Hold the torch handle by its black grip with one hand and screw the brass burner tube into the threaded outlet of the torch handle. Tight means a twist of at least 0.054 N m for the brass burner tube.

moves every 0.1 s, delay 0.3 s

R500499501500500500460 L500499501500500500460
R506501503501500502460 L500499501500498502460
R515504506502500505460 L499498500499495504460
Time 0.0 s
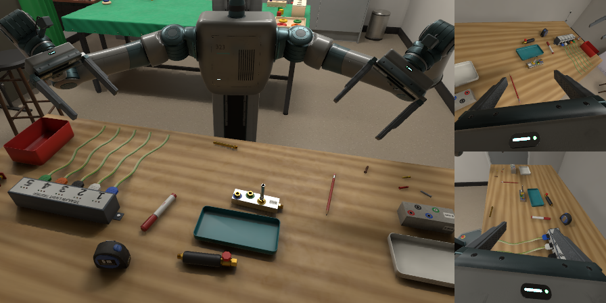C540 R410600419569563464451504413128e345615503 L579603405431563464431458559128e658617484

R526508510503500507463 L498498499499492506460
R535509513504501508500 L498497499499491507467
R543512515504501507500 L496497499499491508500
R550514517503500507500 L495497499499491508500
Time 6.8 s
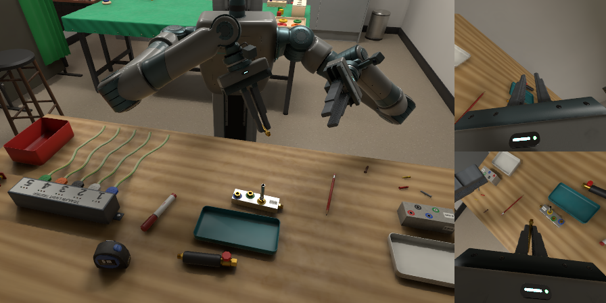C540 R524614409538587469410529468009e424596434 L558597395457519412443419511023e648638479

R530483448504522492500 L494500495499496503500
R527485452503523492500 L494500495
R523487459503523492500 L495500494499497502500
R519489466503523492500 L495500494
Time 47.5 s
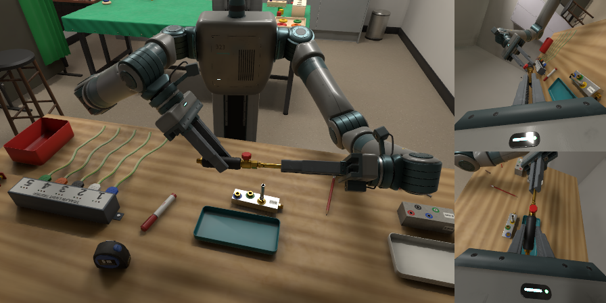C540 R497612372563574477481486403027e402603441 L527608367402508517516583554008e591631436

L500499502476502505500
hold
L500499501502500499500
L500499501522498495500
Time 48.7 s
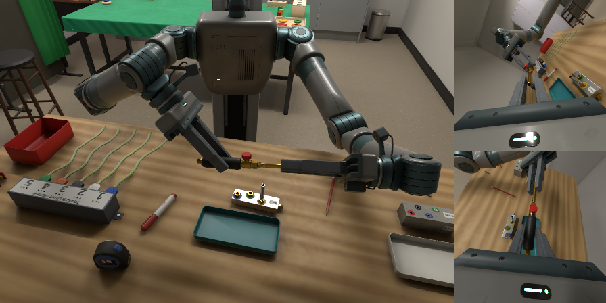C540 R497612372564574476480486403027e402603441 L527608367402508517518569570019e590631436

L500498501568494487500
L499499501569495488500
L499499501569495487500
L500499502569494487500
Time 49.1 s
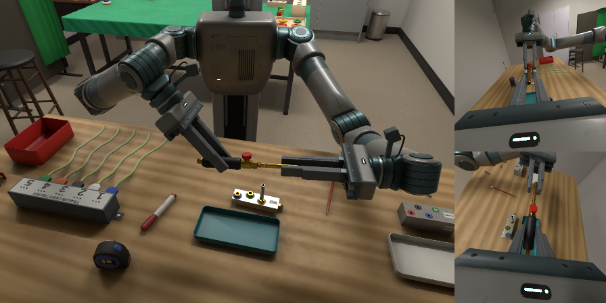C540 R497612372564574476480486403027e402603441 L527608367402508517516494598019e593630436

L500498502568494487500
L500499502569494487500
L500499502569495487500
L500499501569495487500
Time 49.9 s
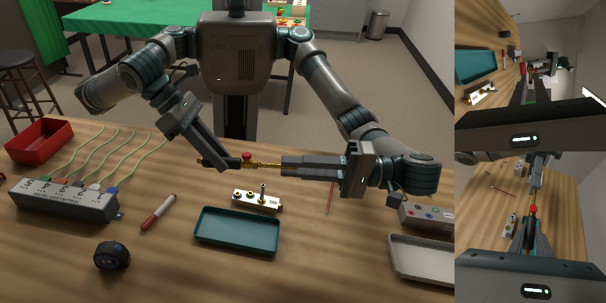C540 R497612372564574476480486403027e402603441 L527608367402508517489402486019e598627437

L500498502569495488500
L500499501569495487500
L499499501569494487500
L500499501568495487500
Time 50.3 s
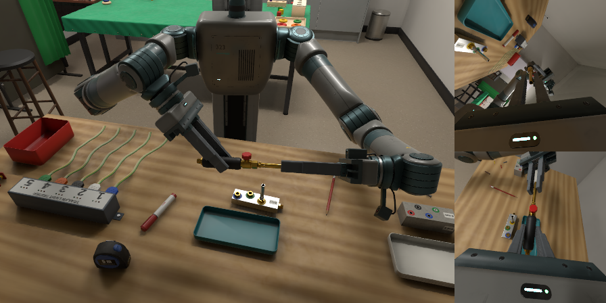C540 R497612372564574476480486403027e402603441 L527608367402508517481445418019e600626437

L500499502568495487500
L500498502568495487500
L500499502565495488500
L500499502546496491500e500496499
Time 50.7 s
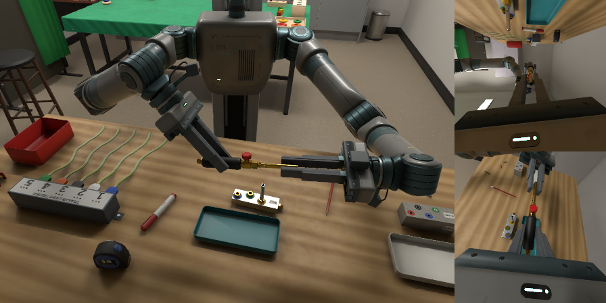C540 R497612372564574476480486403027e402603441 L527608367402508517485525404019e603624437

L500499502525498496500
L499498502
L499499502502500500500
hold
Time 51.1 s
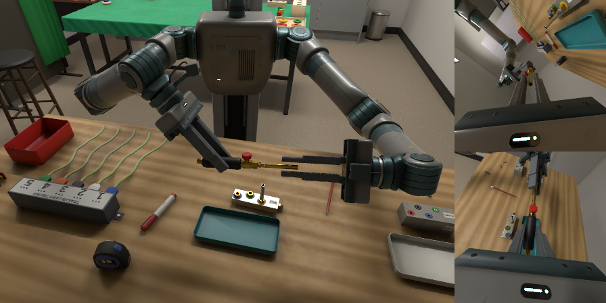C540 R497612372564574476480486403027e402603441 L527608367402508517496579438019e605621438

hold
L500499501499500500480
hold
hold
L499498502
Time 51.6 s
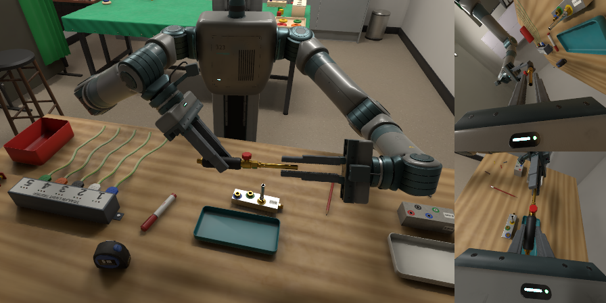C540 R497612372564574476480486403027e402603441 L527608367402507517497583444019e605622438

L499498502488501502500
L499498502466502506500
L499499502447504510500
L499499502436505512500
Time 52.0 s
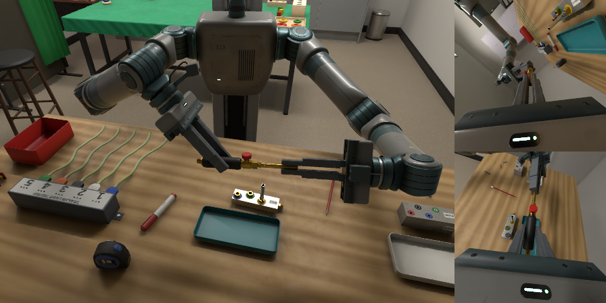C540 R497612372564573476480486403027e402603441 L527608367402508517497583444008e605622438

L499499502432505513500
L499499502431505513500
L499499502431505513500
L499498502431505513500
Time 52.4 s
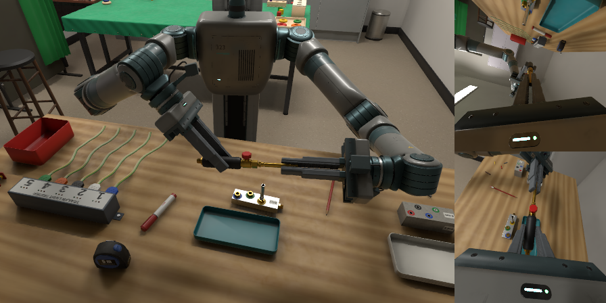C540 R497612372564573476481486403027e402603441 L527608367402508517487535407008e603623437

L499498502431505513500
L499498502431505513500
L499499502431505513500
L499499502431505513500e487507499
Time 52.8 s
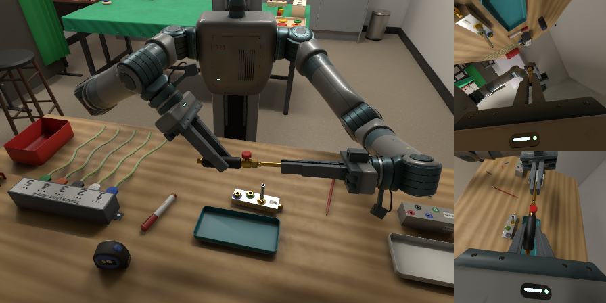C540 R497612372564573477482486403027e402603441 L527608367402508517481464409008e601625437

L499499502431505513500
L499499502431505514500
L499499502431505514500
L500499502431505514500
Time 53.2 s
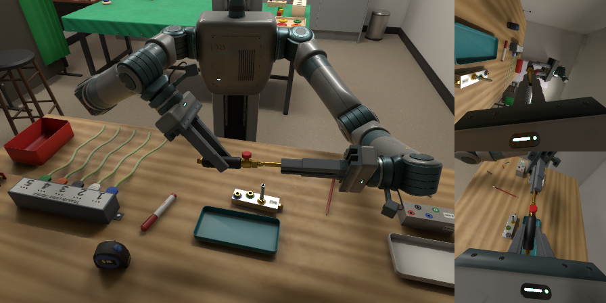C540 R497612372564573478483486403027e402603441 L527608367402508518487404476008e598627437

L500498502431505514500
L499498502431505514500
L499499502432505514500
L499499502432505514500
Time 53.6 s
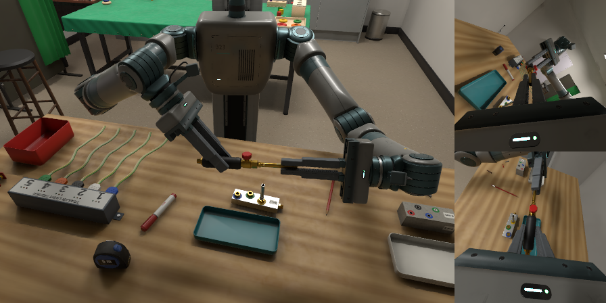C540 R497612372563574478483486403027e402603441 L527608367402509518502416554008e595628436

L500499502432505514500
L500499502431505514500
L500499502431505514500
L499499502431505513500e490501496
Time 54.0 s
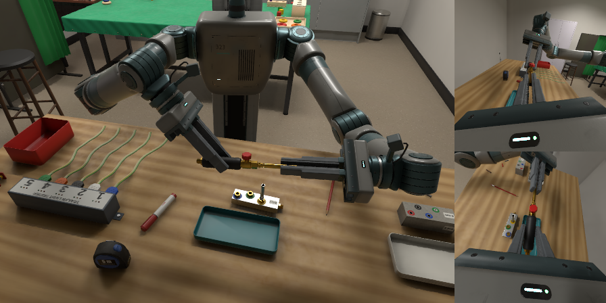C540 R497612372563574477482486403027e402603441 L527608367402508517515483597008e593630436

L499498501431506513500
L499499501431506513500
L499499502431506513500
L500499502431505513500
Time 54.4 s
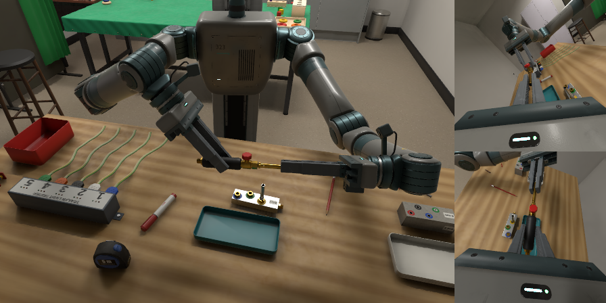C540 R497612372563574477481486403027e402602441 L527608367402508517518561577008e592631436

L500499502443504511511
L499499502465503507500
hold
hold
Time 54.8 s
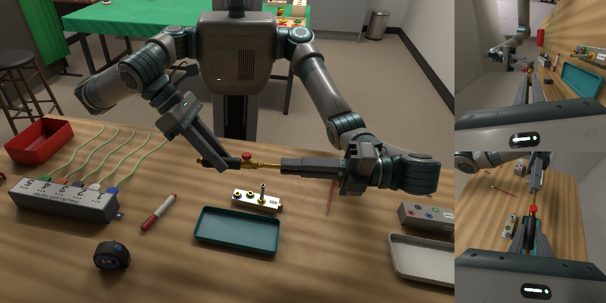C540 R497612372563574476480486403027e402603441 L527608367402508517509599507008e589632436

L500498501511499498500
L500499501534497493500e498497499
L501499501554496490500
L500499502564495488500
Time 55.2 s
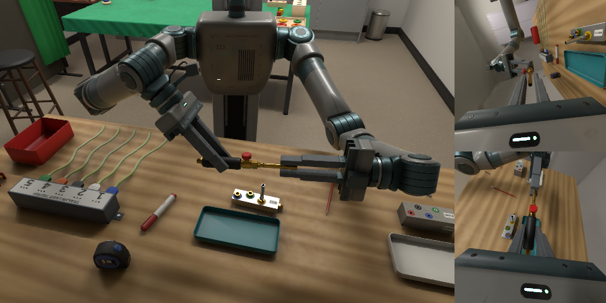C540 R497612372564573476480486403027e402603441 L527608367402508517505599486019e589632435

L500499502568495487500
L500498502568495487500
L500498502569495487500
L500498502569494487500
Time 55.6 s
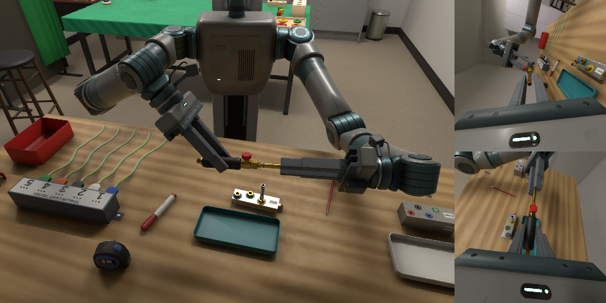C540 R497612372564574476480486403027e402603441 L527608367402508517515588545019e589632435

L500499502569494487500
L500499501568494487500e501497500
L500499502568495488500
L499498502569495488500
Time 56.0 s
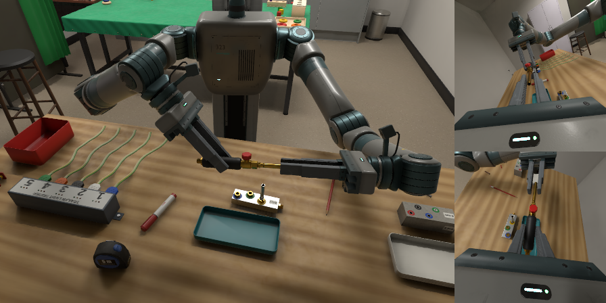C540 R497612372564574476480486403027e402603441 L527608367402508517519524595019e592631436

L499499502569495487500
L500498501569494487500
L501499501569494487500
L500499502569494487500
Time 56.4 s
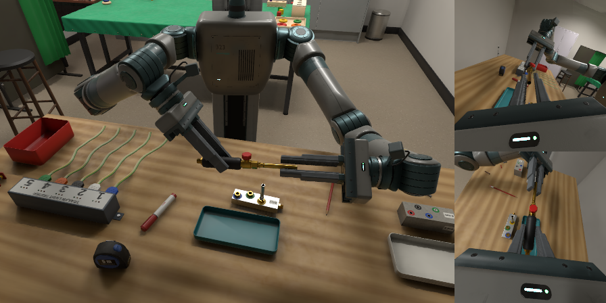C540 R497612372564574476480486403027e402603441 L527608367402508517510445583019e593630436

L500499502569495487500
L500499501568495487500
L500499501568495487500
L500499501568494487500e502495499
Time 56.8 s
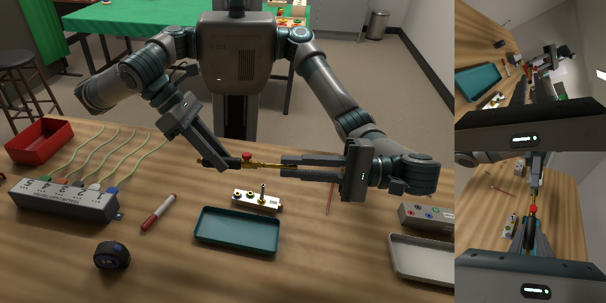C540 R497612372564574476480486403027e402603441 L527608367402508517495401516019e596629437

L500498502569494487500
L500498502569495487500
L500499502569495487500
L500499501569495487500
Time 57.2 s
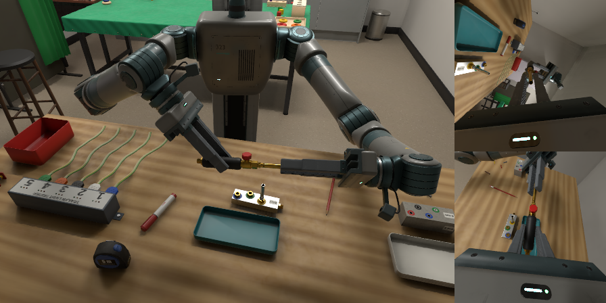C540 R497612372564574476480486403027e402603441 L527608366402508517483422439019e599627437

L499499502569494487500
L500499502569494487500
L500498502568495487500
L500498502568495488500
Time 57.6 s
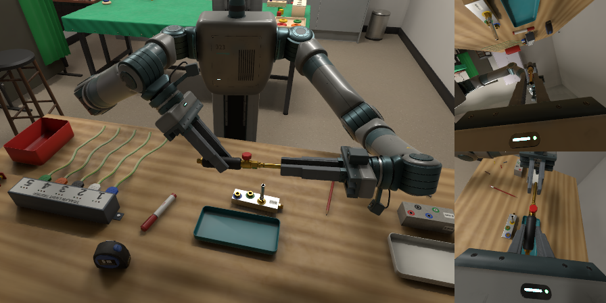C540 R497612372564574476480486403027e402603441 L527608367402508517482494402019e601625437

L499498501556496490500
L500499501535497494500
L500499501515499497500
L500499502
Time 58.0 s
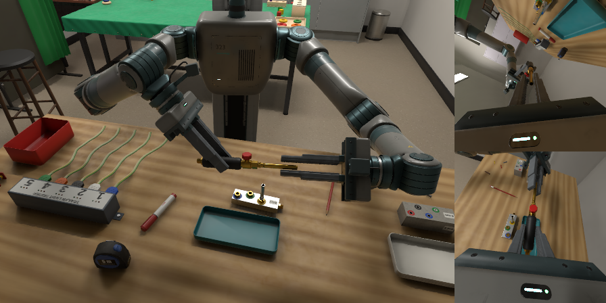C540 R497612372564574476480486403027e402603441 L527608367402508517493569428019e604622438

hold
hold
L499499502500500500480
hold
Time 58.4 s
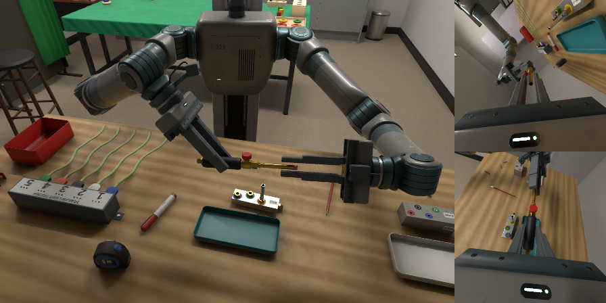C540 R497612372564574476480486403027e402603441 L527608367402508517497583444019e605621438

hold
hold
L499499502496500501500
L499499502477502504500
L499499502455503508500
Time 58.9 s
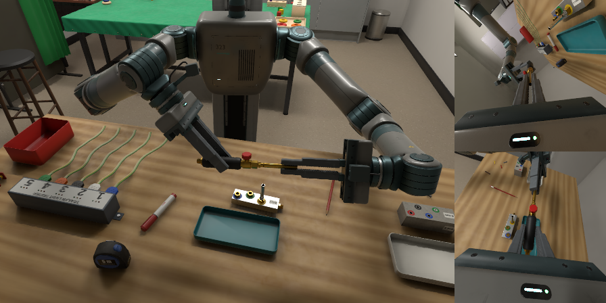C540 R497612372564574476480486403027e402603441 L527608367402508517497583444008e605621438

L499498502440505511500e487507498
L499499502434505512500
L499499502432505513500
L499499502431505513500
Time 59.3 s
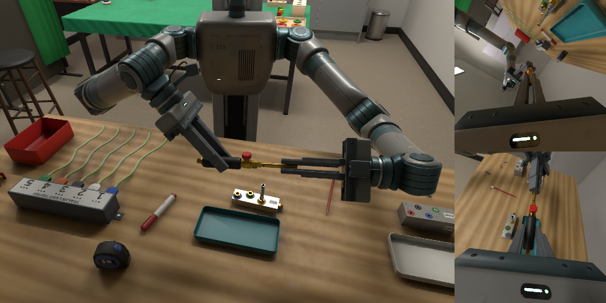C540 R497612372564573476481486403027e402603441 L527608367402508517493568427008e605622438

L499499502431505513500
L499499502431505513500
L499499502431505513500
L499499501431505513500
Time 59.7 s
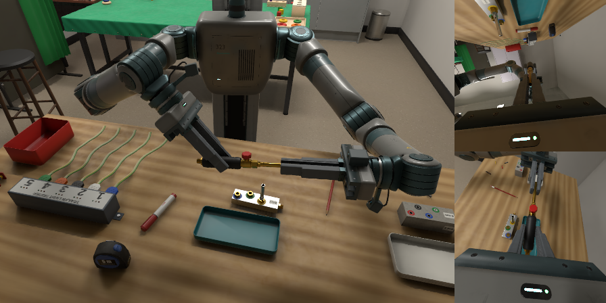C540 R497612372564573477481486403027e402603441 L527608367402508517482484403008e601625437

L499499502431505513500
L499499502431504513500
L499498502431504513500e489507498
L499498502431505513500
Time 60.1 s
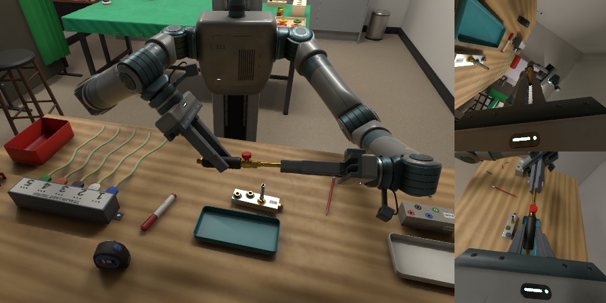C540 R497612372564573477482486403027e402603441 L527608367402508518484417447008e599626437

L499498501431505514500
L499499501431505514500
L500499502431505514500
L500499502431505514500
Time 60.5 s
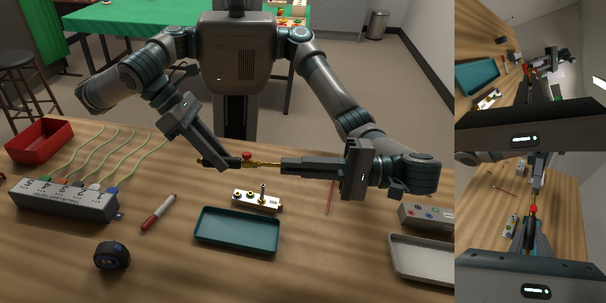C540 R497612372564574478482486403027e402603441 L527608367402509518496404526008e596628436

L499499502431505514500
L499499502431505514500
L499499502431505514500
L499498502432505514500
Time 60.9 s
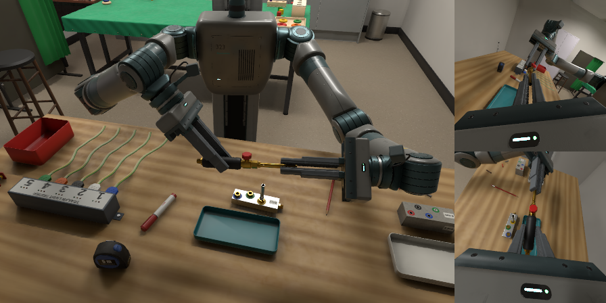C540 R497612372563574477482486403027e402603441 L527608367402509517511454588008e594629436

L499498502432506514500
L499498502431506514500e489500497
L499499502431506514500
L499499502431506514500
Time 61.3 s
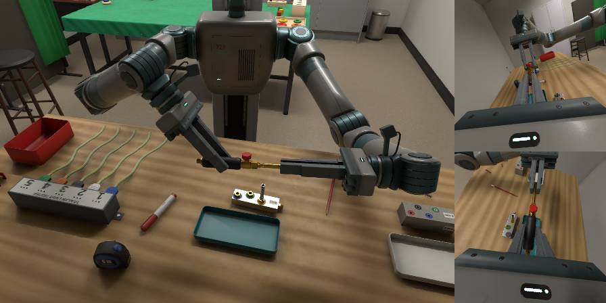C540 R497612372563574477481486403027e402602441 L527608367402509517519534592008e592631436

L500499502431506513500
L500499502435505513512
L499499502454504509500
L499499502476502505500
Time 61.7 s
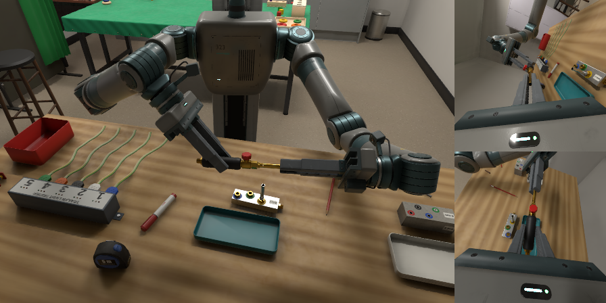C540 R497612372563574477481486403027e402603441 L527608367402508517514592536008e590632436

hold
L500499502501500499500
L500499501521498496500
L500498501541497492500e499495499
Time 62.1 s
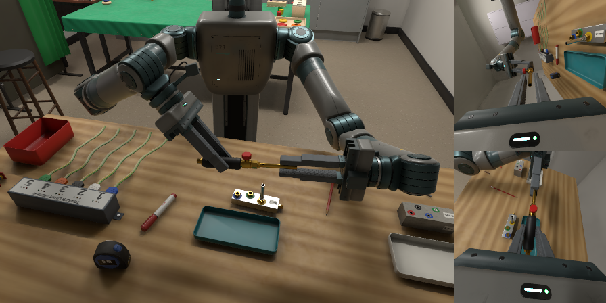C540 R497612372564573476480486403027e402603441 L526608367402508517505599487020e589632435

L500498501556496490500
L500498502562495489500
L500499502564495488500
L500499502564495488500
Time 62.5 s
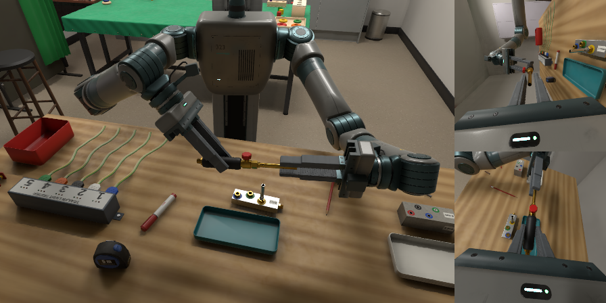C540 R497612372564573476480486403027e402603441 L526608367402508517510598515020e589632436

L500499502564495488500
L500499502564495488500e501496499
L500498501564495488500
L500498501564495488500
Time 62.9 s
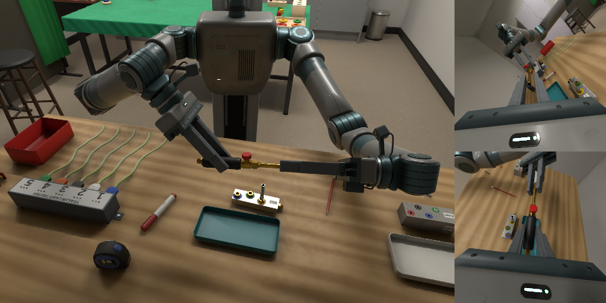C540 R497612372564574476480486403027e402603441 L526608367402508517518567572020e591631436

L500499501563495488500
L500499502563495488500
L500499502563495489500
L500498502564495488500
